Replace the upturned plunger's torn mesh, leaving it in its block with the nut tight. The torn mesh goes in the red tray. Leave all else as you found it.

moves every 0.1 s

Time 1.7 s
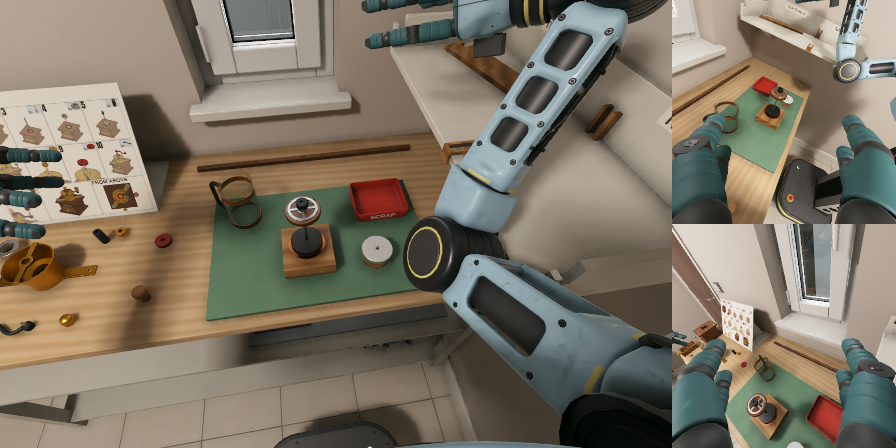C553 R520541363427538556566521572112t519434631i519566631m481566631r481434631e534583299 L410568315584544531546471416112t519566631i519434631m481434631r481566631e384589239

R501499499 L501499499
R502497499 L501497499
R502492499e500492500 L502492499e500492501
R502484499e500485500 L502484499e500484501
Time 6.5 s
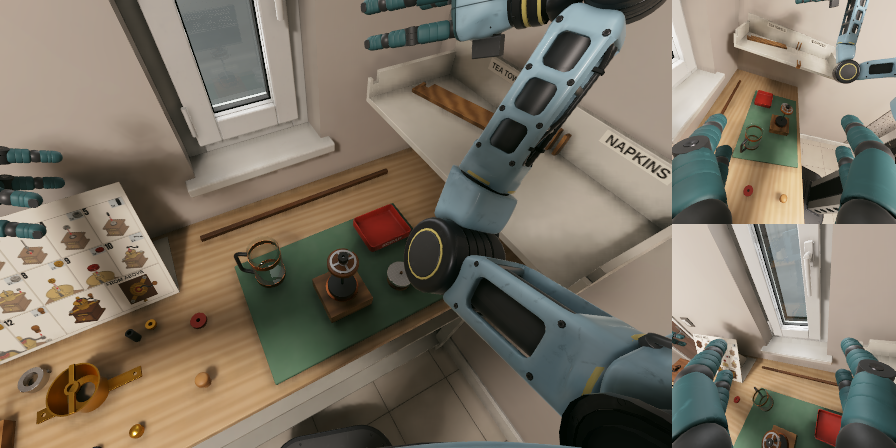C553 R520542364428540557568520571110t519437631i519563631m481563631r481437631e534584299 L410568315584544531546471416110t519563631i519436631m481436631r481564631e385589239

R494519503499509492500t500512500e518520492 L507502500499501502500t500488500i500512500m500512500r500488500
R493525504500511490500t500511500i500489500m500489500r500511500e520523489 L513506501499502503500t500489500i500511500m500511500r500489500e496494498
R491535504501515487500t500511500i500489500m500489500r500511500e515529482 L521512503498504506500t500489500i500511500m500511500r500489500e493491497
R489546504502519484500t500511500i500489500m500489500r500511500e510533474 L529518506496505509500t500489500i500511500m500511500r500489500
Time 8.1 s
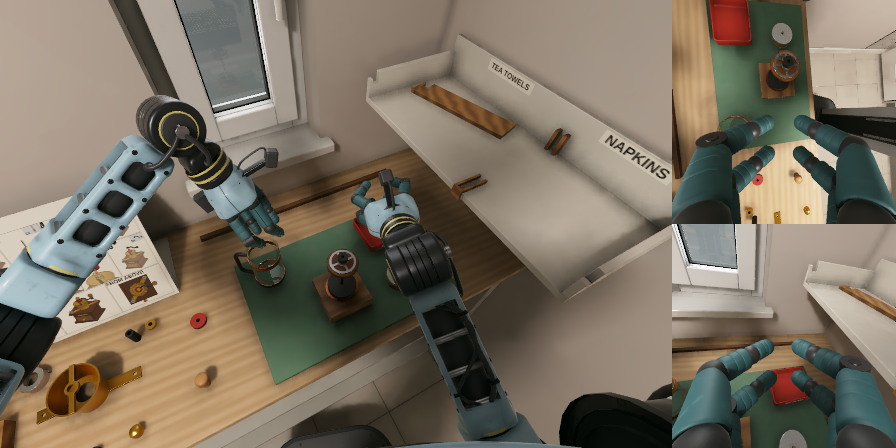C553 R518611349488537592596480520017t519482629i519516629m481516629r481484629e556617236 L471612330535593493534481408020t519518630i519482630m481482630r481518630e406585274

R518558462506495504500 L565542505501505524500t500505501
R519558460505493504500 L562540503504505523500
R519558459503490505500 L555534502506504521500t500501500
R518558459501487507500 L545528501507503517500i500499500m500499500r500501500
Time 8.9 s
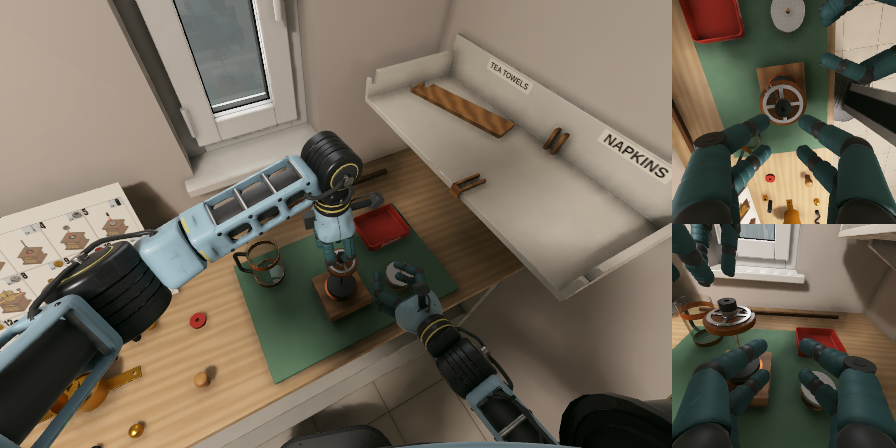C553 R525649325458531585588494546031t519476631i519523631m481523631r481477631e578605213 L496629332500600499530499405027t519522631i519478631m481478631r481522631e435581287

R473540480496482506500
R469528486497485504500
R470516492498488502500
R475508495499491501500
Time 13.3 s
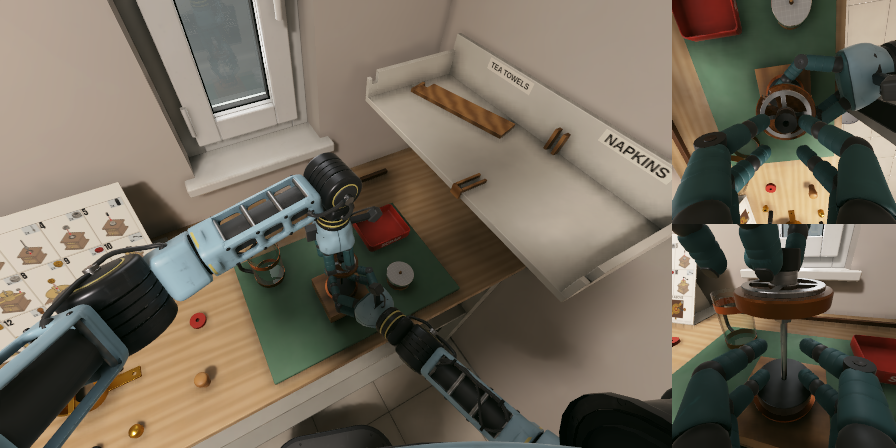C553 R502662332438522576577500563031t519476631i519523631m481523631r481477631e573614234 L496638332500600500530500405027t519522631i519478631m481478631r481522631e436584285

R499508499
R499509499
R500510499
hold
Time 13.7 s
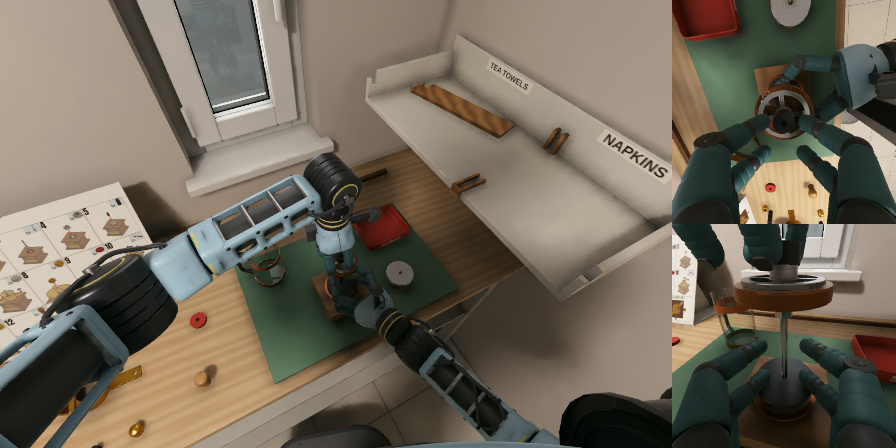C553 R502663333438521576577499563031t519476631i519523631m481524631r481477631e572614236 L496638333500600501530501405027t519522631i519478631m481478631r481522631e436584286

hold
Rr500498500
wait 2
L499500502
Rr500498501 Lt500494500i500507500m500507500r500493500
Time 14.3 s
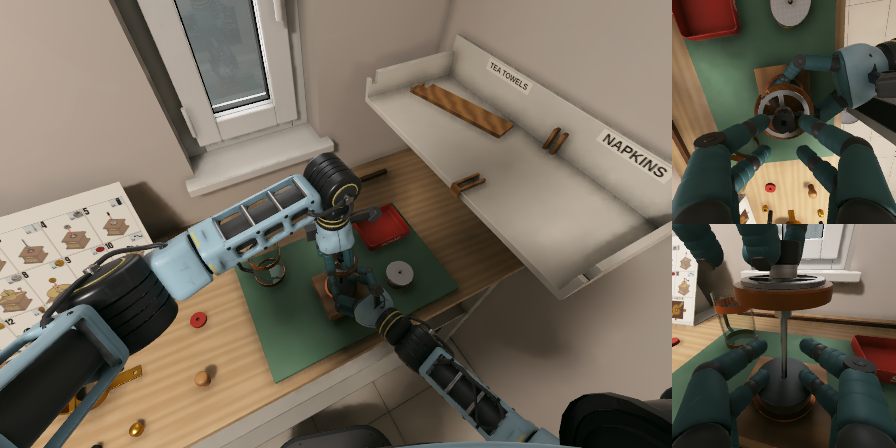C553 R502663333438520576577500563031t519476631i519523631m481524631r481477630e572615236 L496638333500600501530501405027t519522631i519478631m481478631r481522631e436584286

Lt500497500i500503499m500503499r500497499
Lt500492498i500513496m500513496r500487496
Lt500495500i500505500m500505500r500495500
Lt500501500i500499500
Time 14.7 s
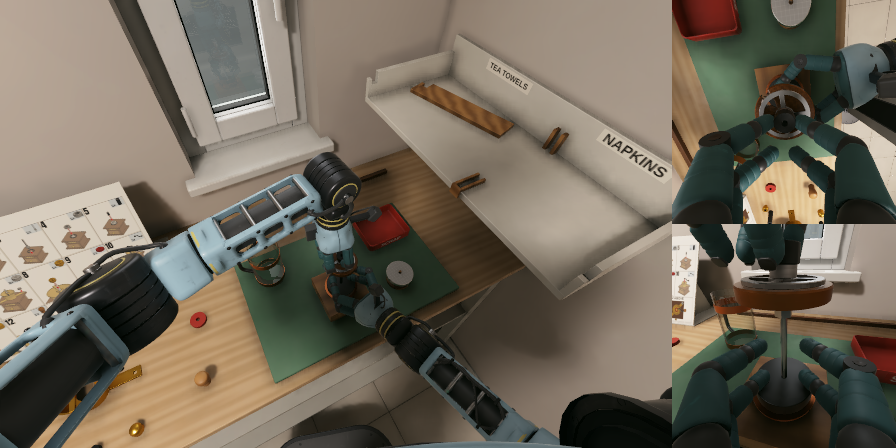C553 R502663333438520576577500563031t519476631i519523631m481524631r481477631e572614236 L496638333500600501530501405018t519517631i519483631m481487630r481513630e436584286

Lm500501502r500499502
Lt500495499i500507498m500504499r500496499
Lt500487496i500519493m500515493r500485493
Rm500501500r500497501 Lt500481492i500528487m500523487r500477487
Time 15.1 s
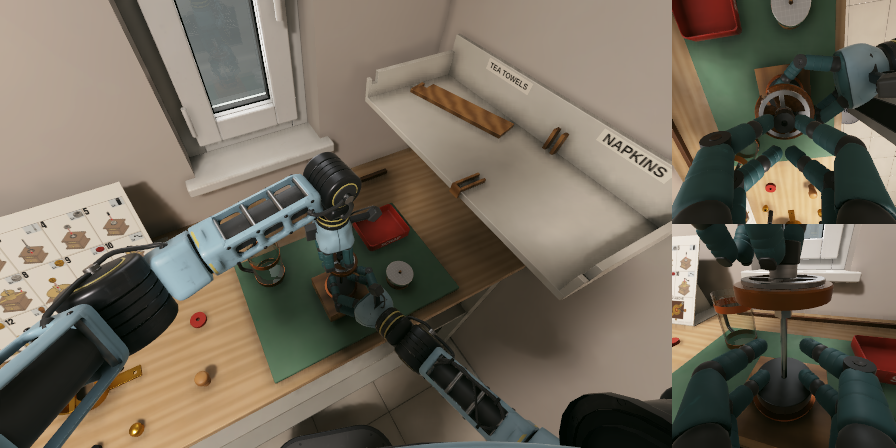C553 R502663333438520576577500563031t519476631i519523631m481524631r481477631e572614236 L496638333500600501530501405016t519516631i519484631m481493628r481506628e436584286

Lt500481491i500528485m500522487r500478487
L500500500500498500500t500480491i500529485
L500500499500487500500t500481492
Rr500497502 L501500497500474500500
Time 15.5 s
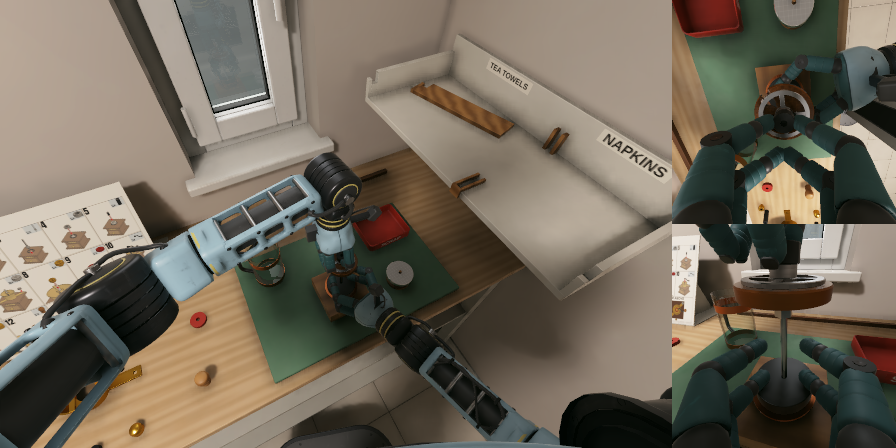C553 R502663333438520576577500563031t519476631i519523631m481524631r481477631e572614236 L496638333500600501537501407014t518515630i519484631m481495628r481505628e436584286

L503500495500455500500
L506500493500440500500e508513491
Rr500496501 L509500493500429500500
L511500495500425500500e513508494
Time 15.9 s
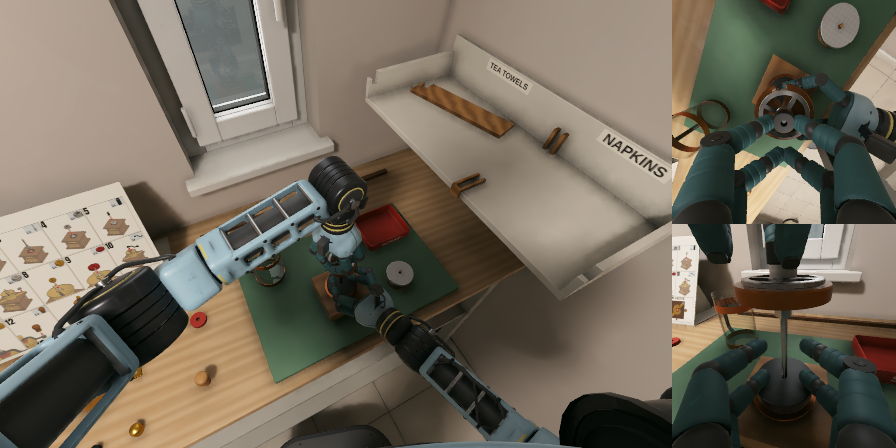C553 R502663333438520576577500564031t519476631i519523631m481524631r481477631e572614237 L499638331499600500586501450014t518515630i519484631m481495628r481505628e439588284

Rm500500501 L511500497501424500500e510501499
L511500500501424500500e510498501
L511500502501424500500e511496502
Rr500496501 L511500505500423499500e512493504
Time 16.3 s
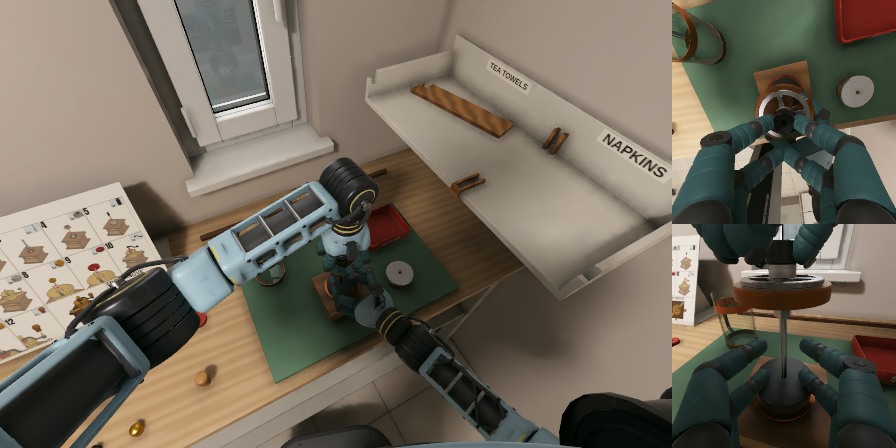C553 R502663333438520576577500563031t519476631i519523631m481523631r481477631e572614236 L502638330499600500594501533014t518515630i519484631m481495628r481505628e442588284

Rr500496501 L510500507500423499500e513493504
L508500510500423500500e512490505
Rm500501500 L506500511500424500500e512493503
L503500513500424500500e510492504
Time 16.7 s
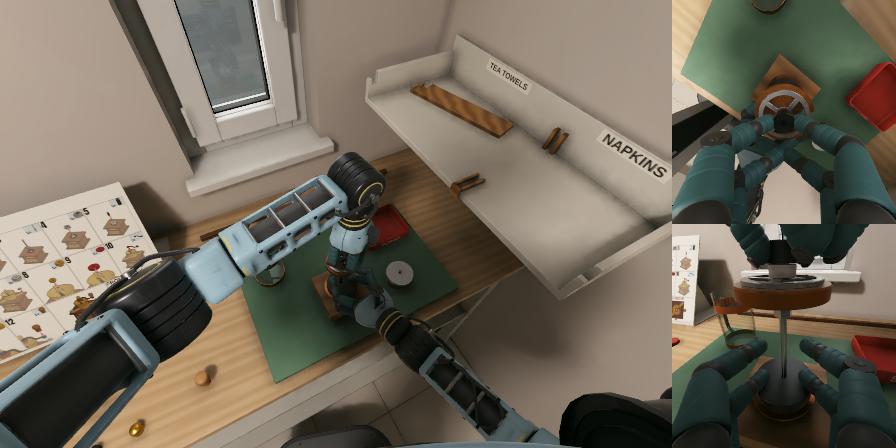C553 R502663333438520576577500563031t519476631i519523631m481523631r481477631e572615236 L505639333499600499545501589014t518515630i519484631m481495628r481505628e446585285

Rm500502500 L501500513501424500500e509495502
Rr500495501 L498500513501423500500e505493503
L496500512501423500500e503495502
L493500511500423500500e500496502
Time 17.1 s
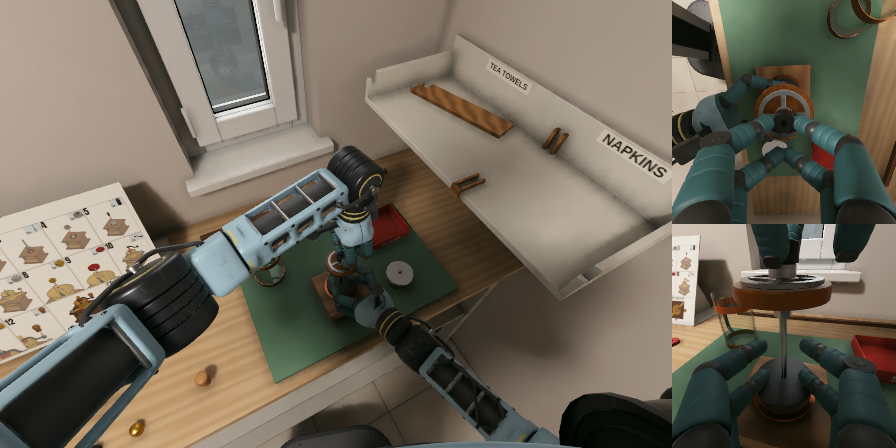C553 R502663333438520576577500563031t519476631i519523631m481523631r481477631e572615236 L505639337500600500451500587014t518515630i519485631m481495628r481505628e449583286

L491500510500424500500e498498501
Rm500502501 L489500508500424500500
L488500506500424500500e492502500
L487500503500425500500e490505498
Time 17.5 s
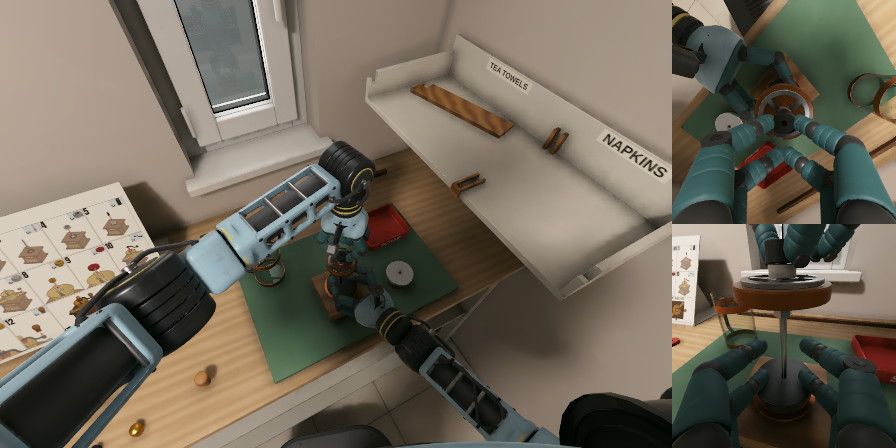C553 R502663333438520576577500563031t519476631i519523631m481523631r481477631e572614236 L502638339500600500402501520014t518515630i519485631m481495628r481505628e448583286

L489500501500435500500
L491500500500449500500t500486494i500522489m500514492r500486492
L495500499500469500500t500495499i500508498m500505498r500495498
Rm500503501 L497500500500484500500t500501500i500499500m500499500r500501500
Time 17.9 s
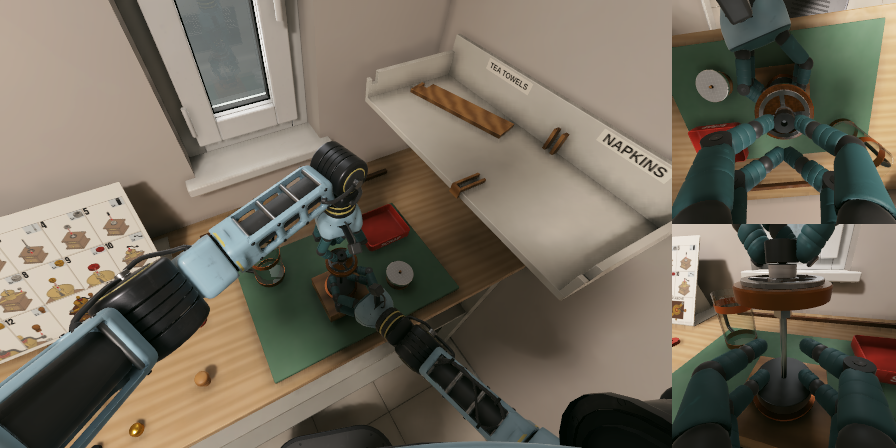C553 R502663333438520576577500563031t519476631i519523631m481523631r481477631e572614236 L499638339501600500406501466016t518516631i519484631m481494628r481506628e446585285

Lt500503500i500497500m500497500r500503500
Lt500505500i500495500m500495500r500505500
Lt500506500i500494500m500489502r500511502
Lm500489502r500512502
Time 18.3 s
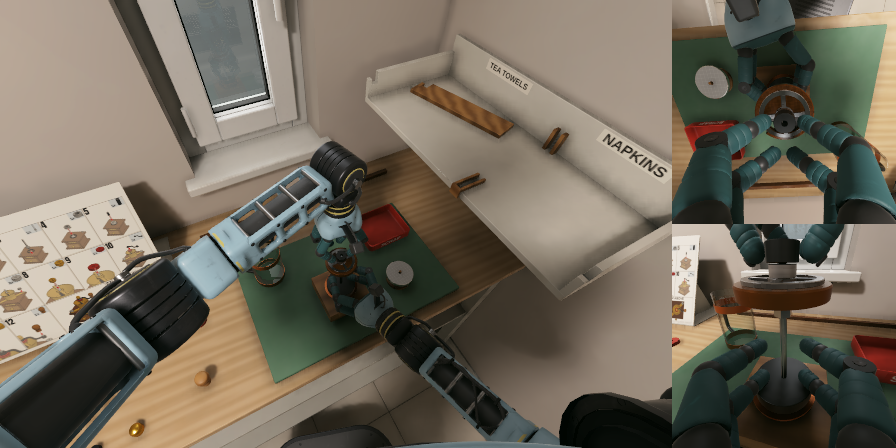C553 R502663333438520576577500563031t519476631i519523631m481523631r481477631e572614236 L499638339501600500407501463027t518522631i519479631m481487629r481513629e445585285

Lt500501500i500498500m500490502r500510502
L500501501500502500500m500493502r500507502
Rr500494500 L501501501500512500500i500501500
L503501502500526500500
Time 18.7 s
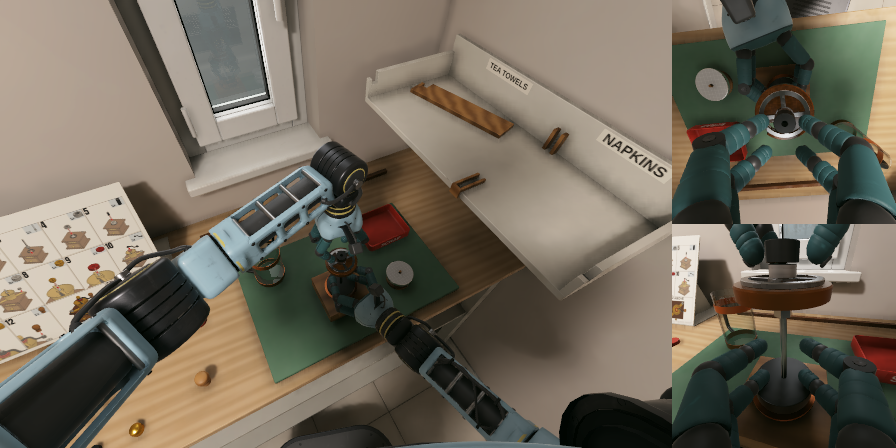C553 R502663333438520576577500563031t519476631i519523631m481523631r481477631e572614236 L499638339501600500406501466028t518522631i519477631m481480631r481521631e446585285

L506500502500545500500
L509500501500561500500
L511500499500571500500
Rm500504501r500495502 L511500496499575500500
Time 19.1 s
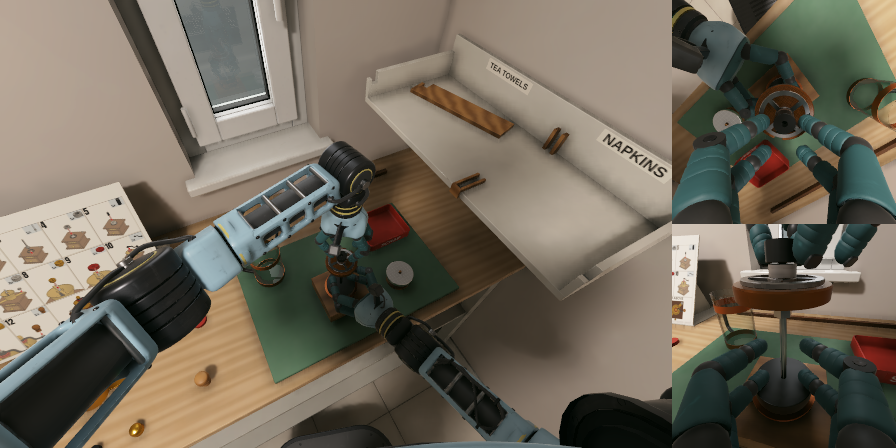C553 R502663333438520576577499563031t519476631i519523631m481523631r481476630e572614236 L503638339500600500406500535028t518522631i519478631m481479631r481521631e447582287

L510500494499576500500
L508500492499576500500
L506500491500576500500
L503500490500576500500
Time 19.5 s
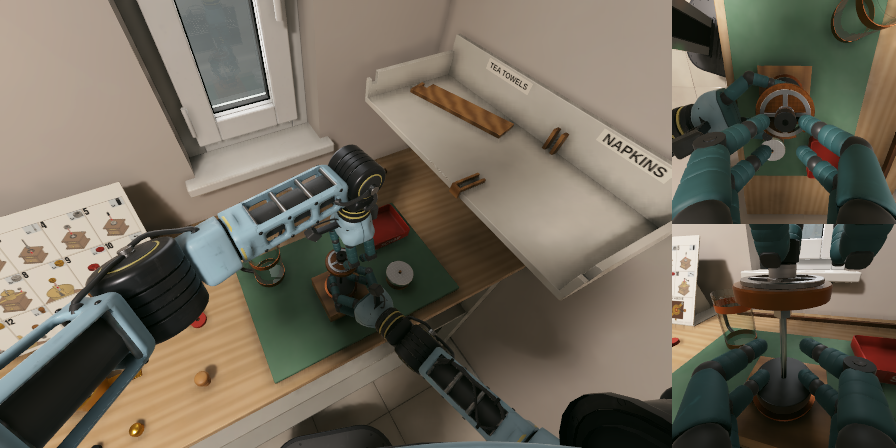C553 R502663333438520576577500563031t519476631i519523631m481523631r481476631e572615236 L505638337500600499456500590028t518522631i519478631m481479631r481521631e447579288

Rm500505500 L500501489500576500500e490499502
Rr500494501 L498501489499577500500e489499501
L495500489499577500500
L493500490499577500500
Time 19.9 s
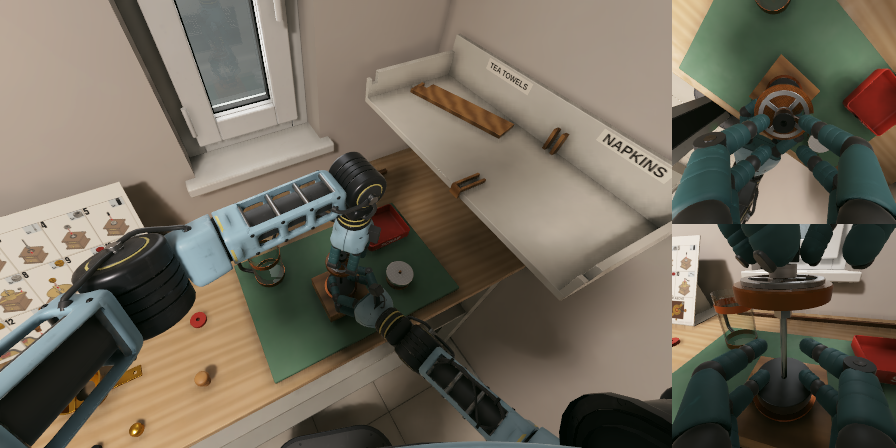C553 R502663333438520576577500563031t519476631i519523631m481524630r481477631e572615236 L505638332499600500550500586027t518522631i519478631m481479631r481521631e443578289

Rm500504501 L491500492499576500500
L489501494499576500500
L488500496500576500500
L488501498500576500500
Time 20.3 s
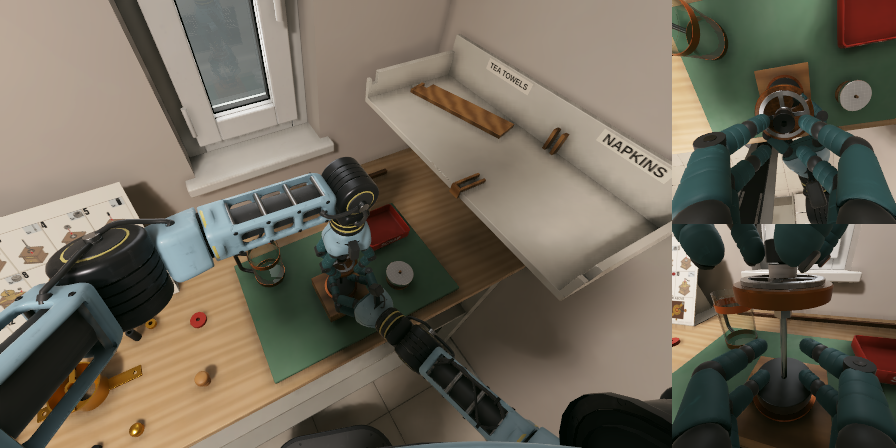C553 R502663333438520576577500564031t519476631i519523631m481524630r481477631e572614237 L502638330499600501598501518027t518522631i519478631m481479631r481521631e438576290

Rm500504502r500493502 L487500501499576500500
L487501504499577501500
L488500507499577500500e492493502
L490500509500577500500
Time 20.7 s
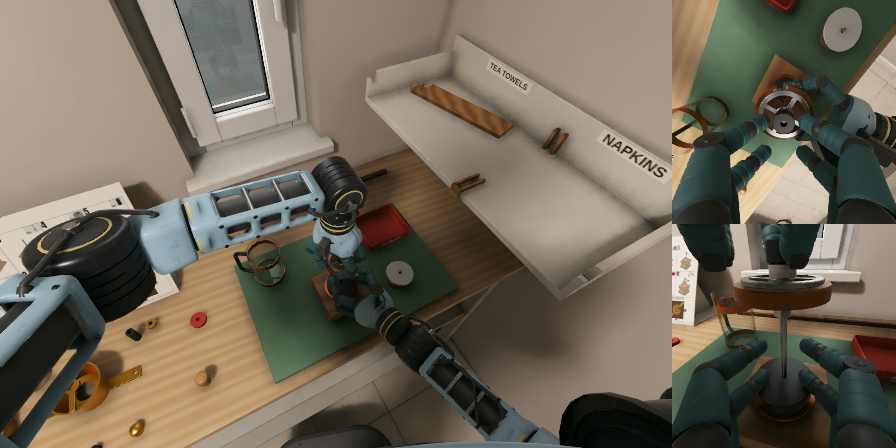C553 R502663333438520576577500563031t519476631i519523631m481523631r481477631e572615236 L498638331499600501577501436027t518522631i519478631m481479631r481521631e434572292

Rm500505501 L492500511500576500500
L494500512500576500500
L496501512500576500500
L499501513499575500500
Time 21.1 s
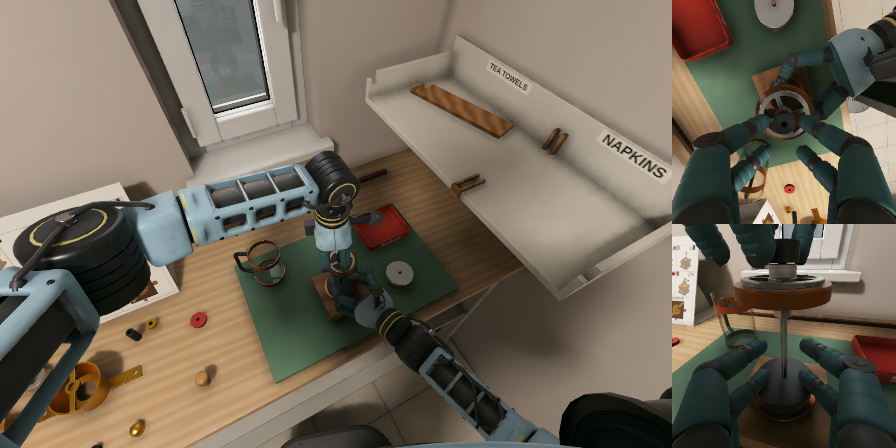C553 R502663333438520576577500563031t519476631i519523631m481523631r481477631e572615236 L496638334500600501512501401027t518522631i519478631m481479631r481521631e434570293

L501501511500565500500
L502500509500551500500
L502500505500532500500
L500500503
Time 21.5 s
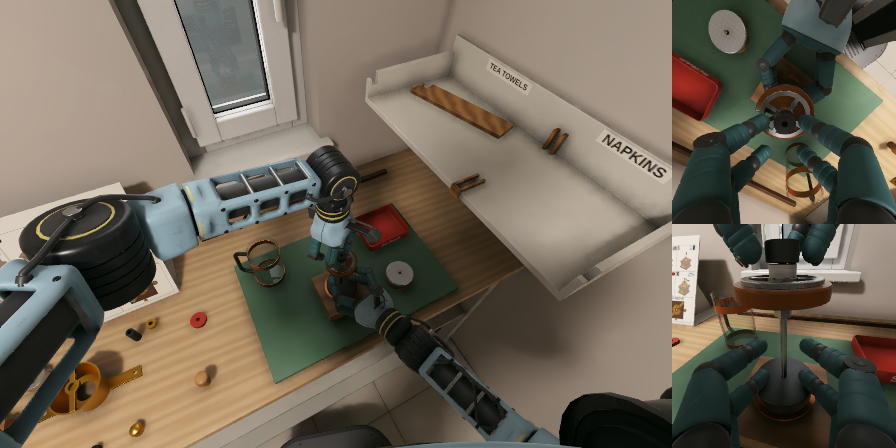C553 R502663333438520576577500563031t519476631i519523631m481523631r481477631e572615236 L497639337501600500449501414027t518522631i519478631m481479631r481521631e436568293

Rr500492501
hold
Rm500506501
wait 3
L499501502
L499501503
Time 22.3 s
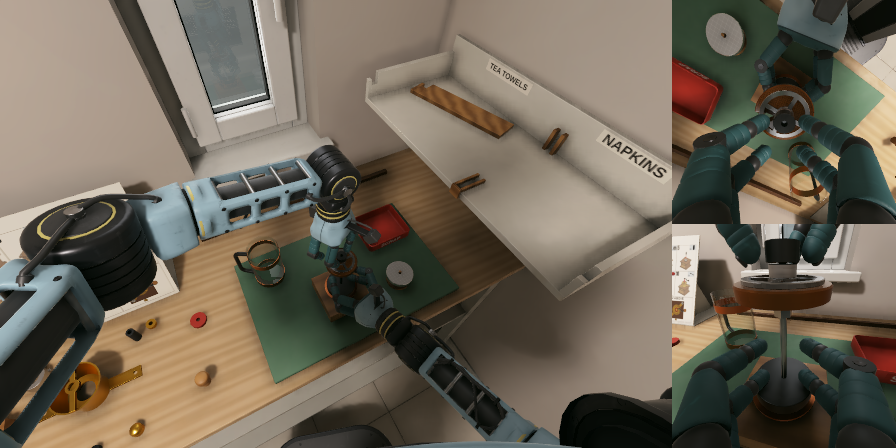C553 R502663333438520576577500563031t519476631i519523631m481523631r481477631e572615236 L497639337501600500447501415027t518522631i519478631m481479631r481521631e436568293

hold
hold
hold
Rm500506500 L500501500
L500501499t500494500i500506500m500506500r500494500
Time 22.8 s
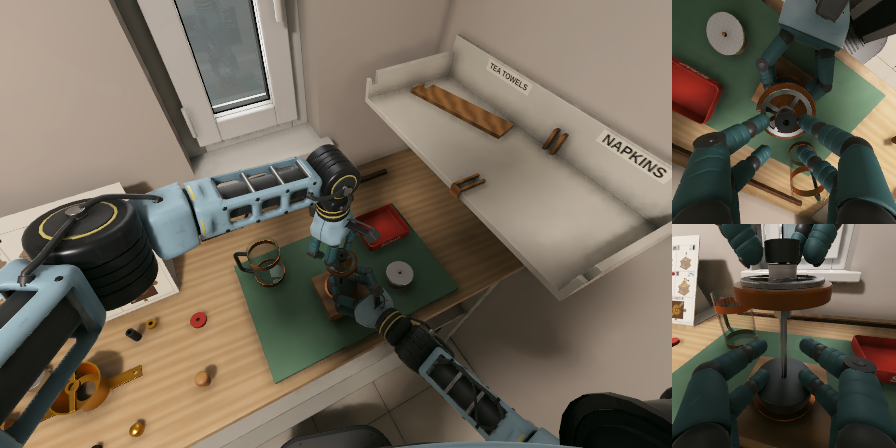C553 R502663333438520576577500563031t519476631i519523631m481523631r481477631e572615236 L497639338501600500447501415027t518522631i519478631m481479631r481521631e436568293

Lt500497500i500502500m500502500r500498500
Rm500506501 Lt500495499i500508498m500508498r500492498
Lt501500500i500505500m500505500r500495500
Rr500491502 Lt500501500m500505500r500495500
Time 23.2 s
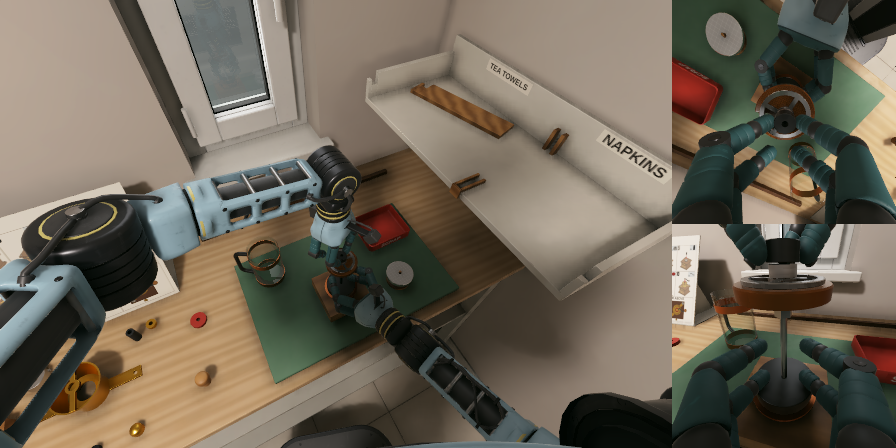C553 R502663333438520576577500563031t519476631i519523631m481524630r481477631e572615237 L497639337501600500447501415018t519518631i519484630m481484630r481516630e436568293

Li500498501m500503501r500497501
Rm500506502 Lt500498499i500502499m500501499r500499499
Lt500494498i500508497m500507497r500493497
Lt500489497i500515494m500513494r500487494
Lt500489496i500517493m500514494r500486494
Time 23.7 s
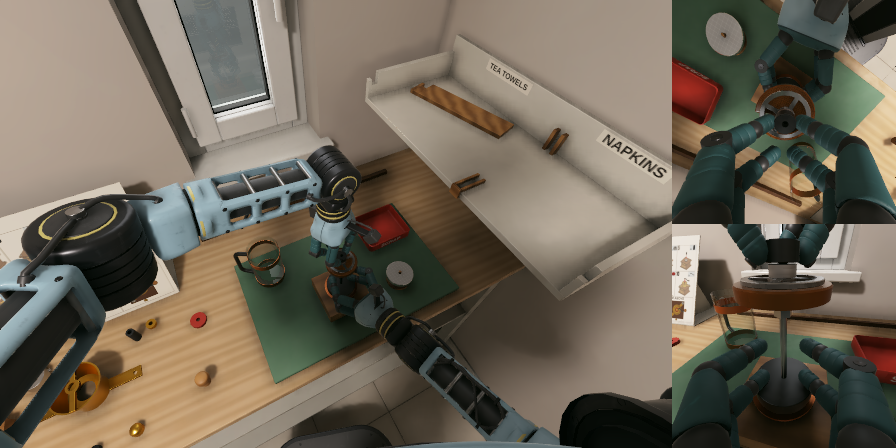C553 R502663333438520576577500563031t519476631i519523631m481523631r481476631e572615236 L497639337501600500447501415017t519518630i519485631m481489630r481511630e436568293

L499500500500498500500
L498500499500488500500
L497500497500474500500t500490497
L497500494500455500500
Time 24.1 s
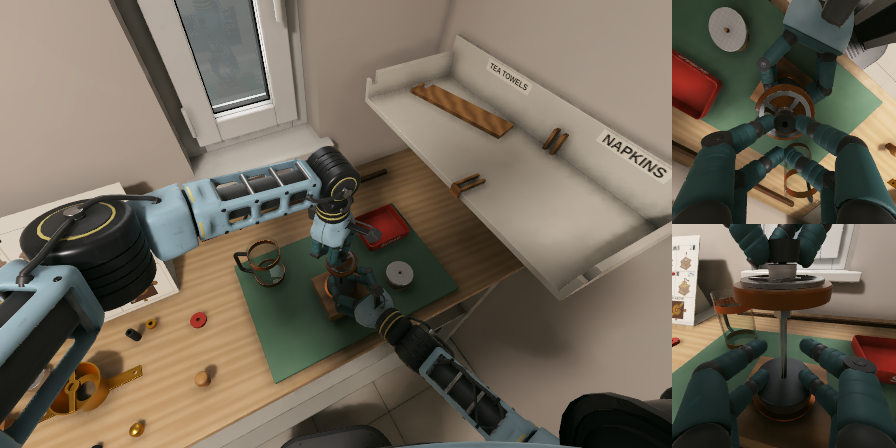C553 R502663333438520576577500563031t519476631i519523631m481523631r481476631e572615236 L497639337500600501456501410015t519516630i519485631m481494628r481506628e436568293

Rm500507502 L497500491500440500500
Rr500491502 L499500489500430500500e493510497
L502500489500425500500
Rm500507501 L504501489500424499500
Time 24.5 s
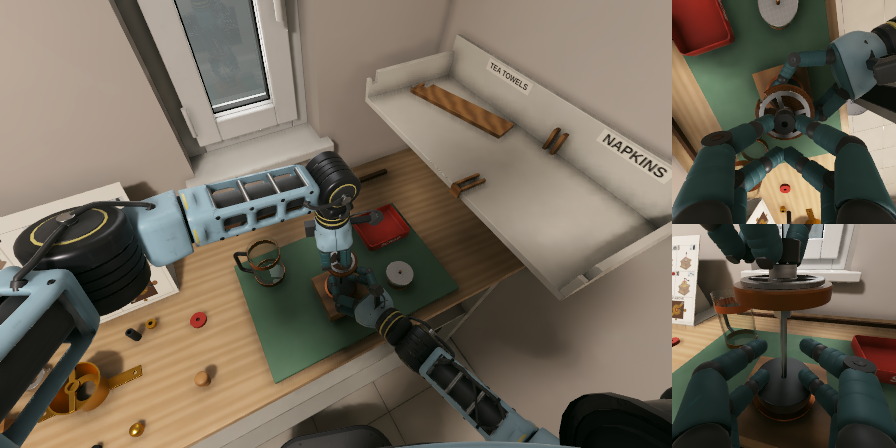C553 R502663333438520576577500563031t519476631i519523631m481523631r481477631e572614236 L496638333500600501527501404015t519516630i519485631m481494628r481506628e434570292

L507500491500423499500
L509500492500423499500
Rm500507501r500490501 L510500494500423500500
L511500497500424500500
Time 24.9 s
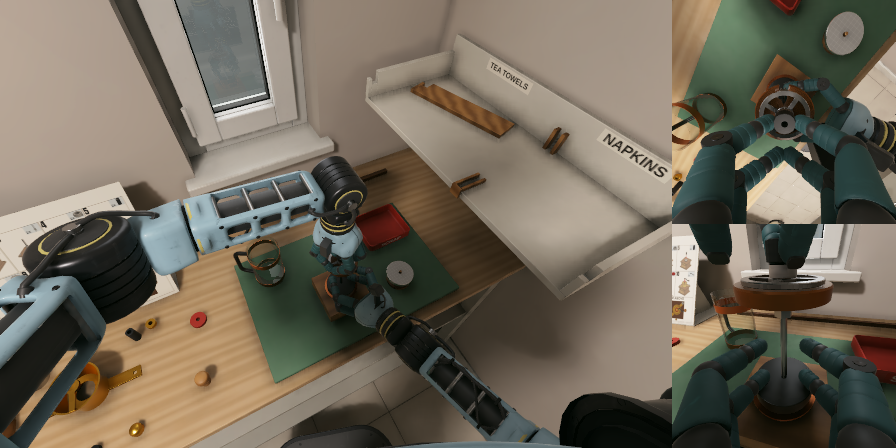C553 R502663333438520576577500563031t519476631i519523631m481524631r481477631e572614236 L499638330500600500591500459015t519516630i519485631m481494628r481506628e434573291

Rm500507501 L512500500500424500500
L512500502500424500500e516510496
L511500505500423500500e517510495
L510500507500423500500
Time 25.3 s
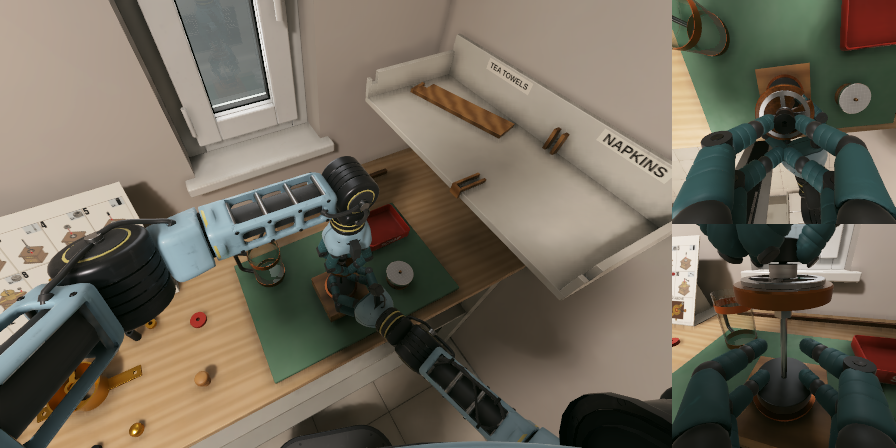C553 R502663333438520576577500563031t519476631i519523631m481524631r481477631e572614236 L503638331499600500590501543015t519516630i519485631m481494628r481506628e439576290

L508500509500423500500
L506500511501423500500
L504500512501424500500
L501500512501424500500
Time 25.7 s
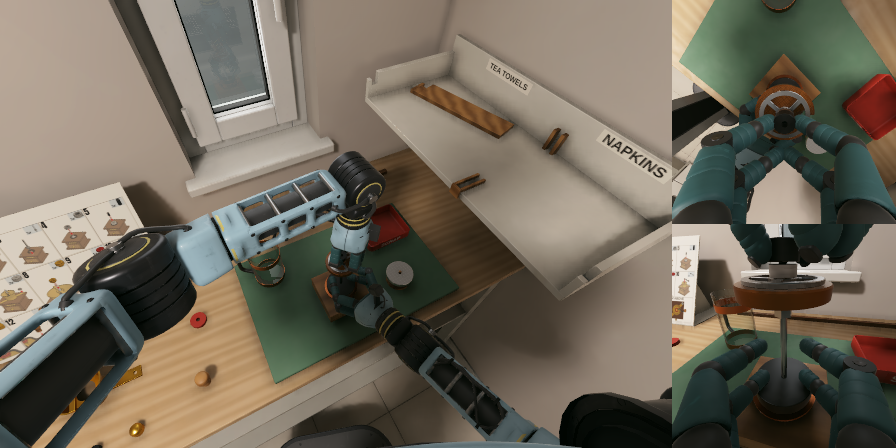C553 R502663333438520576577500563031t519476631i519523631m481524631r481477631e572615236 L505639334500600499525501597015t519516630i519485631m481494628r481506628e444578289

L499500513500424500500
Rr500489502 L496500513500423500500
L494500511500423500500e506507496
L491500509500424500500
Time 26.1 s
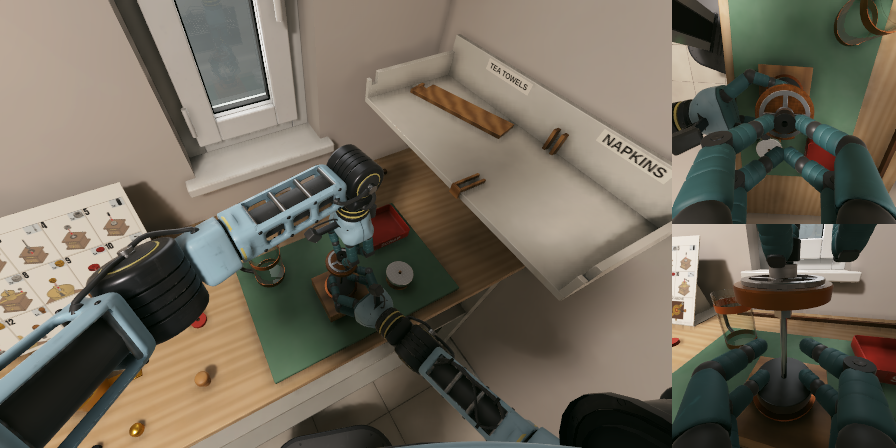C553 R502663333438520576577500563031t519476631i519523631m481524631r481476631e572615236 L505638337500600499442501582015t519516630i519485631m481494628r481506628e447579288

L489500508500424500500
L488501506500424500500
L487500503500425500500
L489500501500435500500
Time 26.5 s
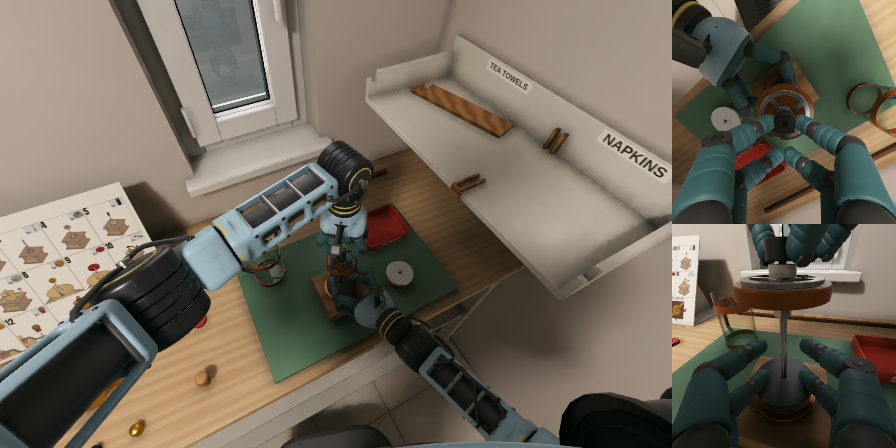C553 R502663333438520576577500563031t519476631i519523631m481524631r481476631e572614236 L501638339501600500400501510015t519516631i519485631m481494628r481506628e446582287

L491500499500449500500t500493498i500513496m500506498r500494498
L494501499500468500500t500498499i500504498m500502499r500498499
Rr500490502 Lt500501500i500499500m500499500r500501500
Lt500503500i500497500m500497500r500503500
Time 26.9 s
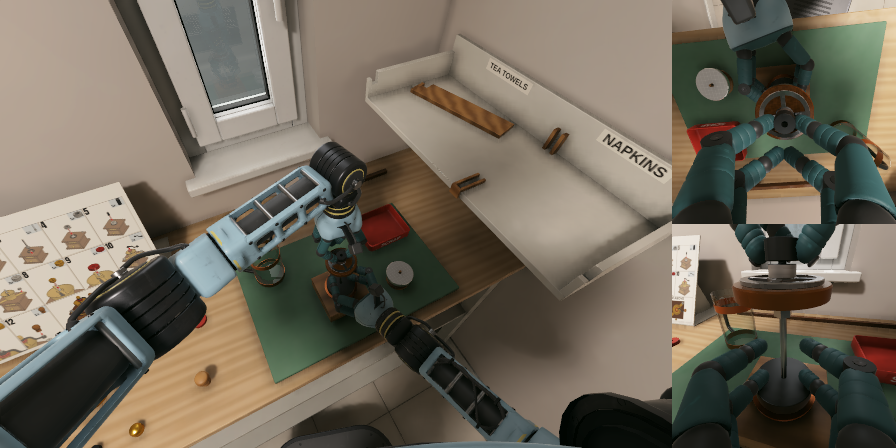C553 R502663333438520576577500563031t519476631i519523631m481524631r481476631e572614236 L499638339501600500406501466016t519517631i519484631m481494628r481506628e445585285

Lt500505500i500495500m500495500r500505500
Lt500506500i500494500m500489502r500510502
Lt500503500i500496500m500489502r500511502
Lm500490502r500510502
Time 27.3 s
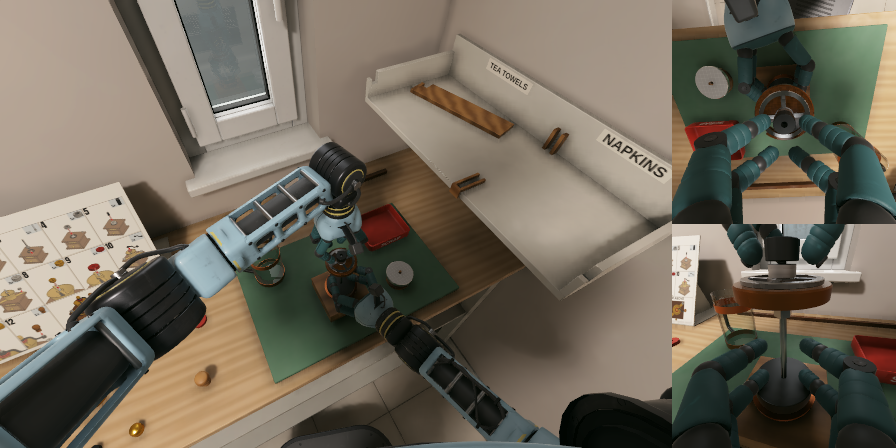C553 R502663333438520576577500563031t519476631i519523631m481524631r481476631e572614236 L499638339501600500407501463028t519523631i519478631m481485629r481515629e444585285

L500500501500504500500
L503500502500521500500m500496501r500504501
L506500502500542500500
L510500502500561500500
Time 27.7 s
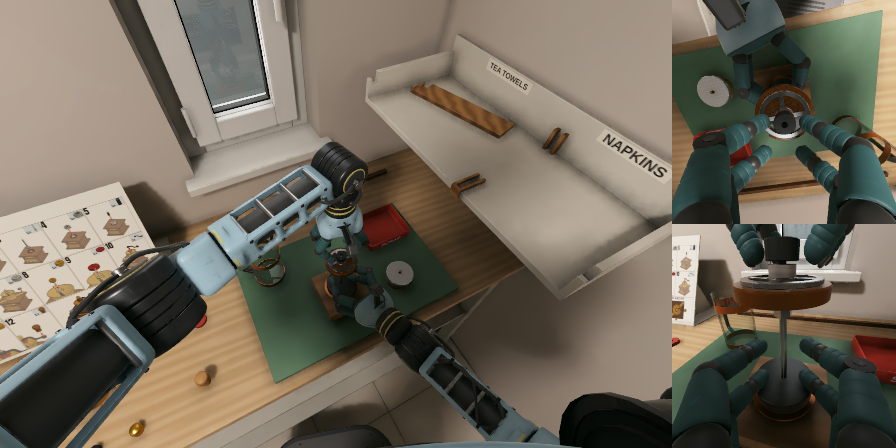C553 R502663333438520576577500563031t519476631i519523631m481524631r481476631e572614236 L500638339501600500403501474028t519522631i519478631m481479631r481521631e445584286

Rr500491502 L511500500500571500500e508490505
L511500497500576500500e507491505
L510500495500577500500e504493503
L508500492500578500500
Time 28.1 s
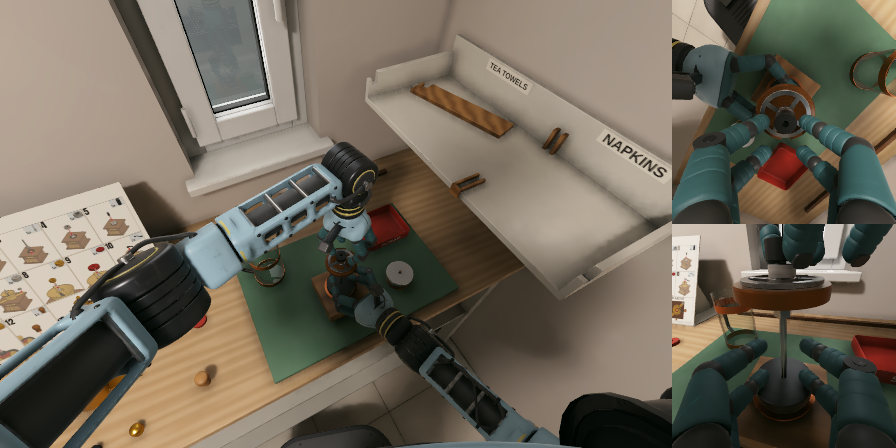C553 R502663333438520576577500564031t519476631i519523631m481524631r481476631e572614236 L504638338500600500420501560028t519522631i519478631m481479631r481521631e447580288

L506500491500578500500
Rr500491501 L503501489500578500500
L501501489500578500500
L499501488499578500500
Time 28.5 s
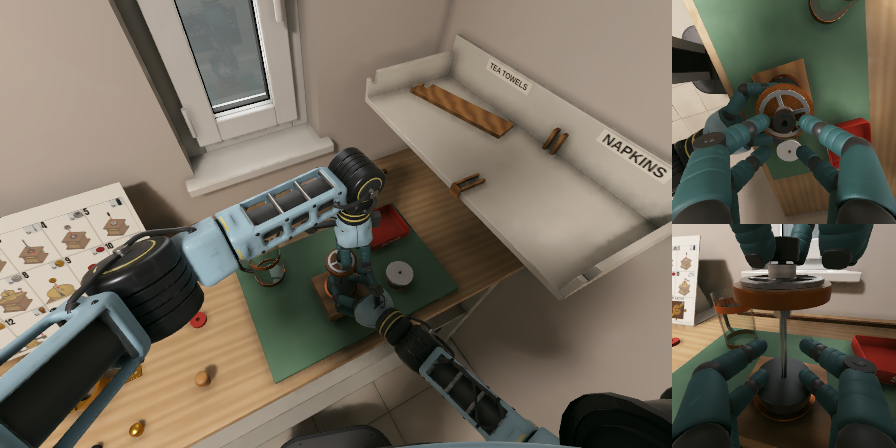C553 R502663333438520576577500564031t519476631i519523631m481524631r481476631e572615237 L505638335500600500496500600028t519522631i519478631m481479631r481521631e445579289

L496500489499579501500
L493500490500579501500
L491500492500578500500e484496503
L488500494499578500500e483496502
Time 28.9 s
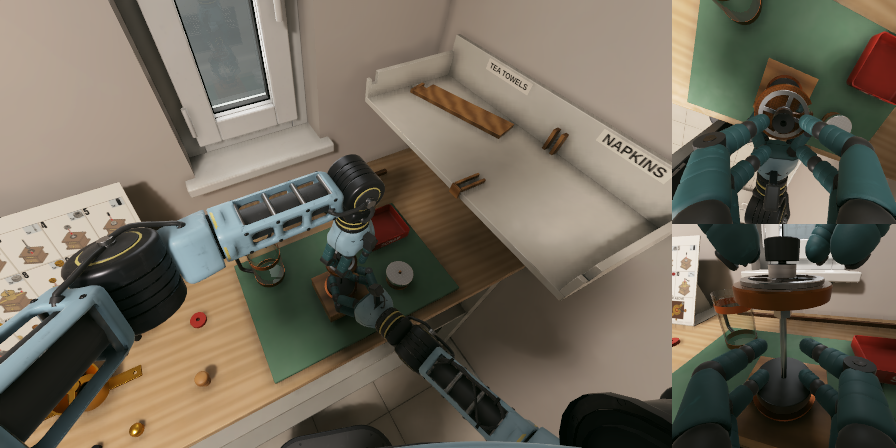C553 R502663333438520576577500563031t519476631i519523631m481524631r481476631e572615236 L504638331499600500575500566028t519522631i519478631m481479631r481521631e441576290

L487501496499578500500
L487501498499578500500
L487501501499578500500
Rr500492501 L488500504500578500500
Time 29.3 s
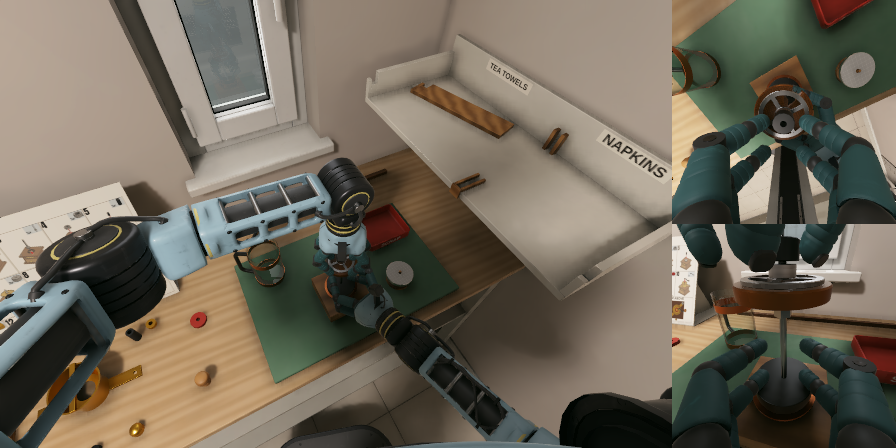C553 R502663333438520576577500563031t519476631i519523631m481524631r481476631e572615236 L500638330499600500599501483028t519522631i519478631m481479631r481521631e436574291

L488500507500578500500
L490500509500579500500
L491500511500579501500
Rm500507501 L494500513499578501500
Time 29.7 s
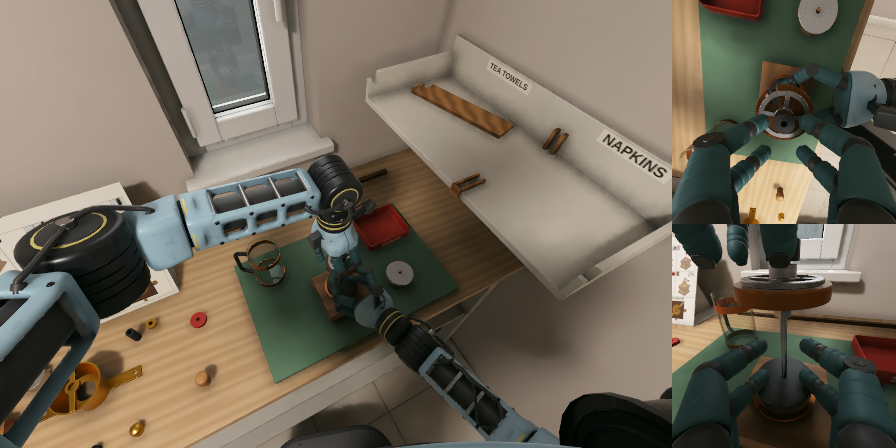C553 R502663333438520576577500563031t519476631i519523631m481524631r481476631e572615236 L497638332500600501549501413028t519522631i519478631m481479631r481521631e433571292

L497500513499578500500
L500501513499574500500
L502501512500568500500
L502500508500547500500
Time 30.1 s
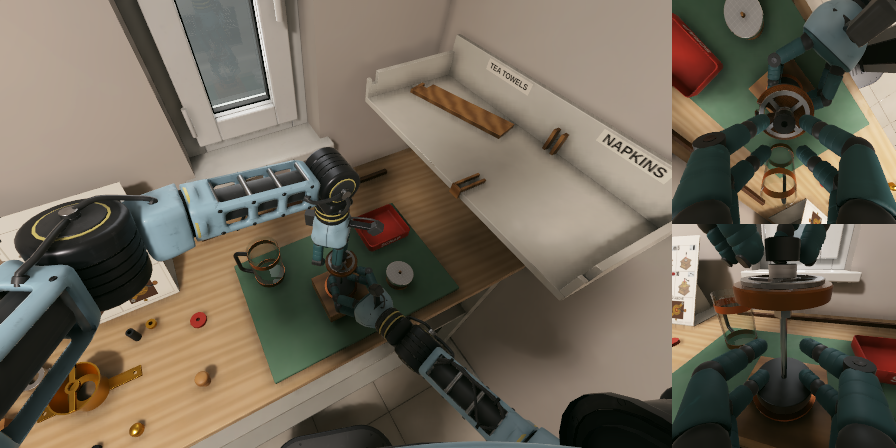C553 R502663333438520576577500563031t519476631i519523631m481524631r481476631e572615236 L496638336500600500476500403028t519522631i519478631m481479631r481521631e435568293

L501500504500526500500
hold
hold
hold
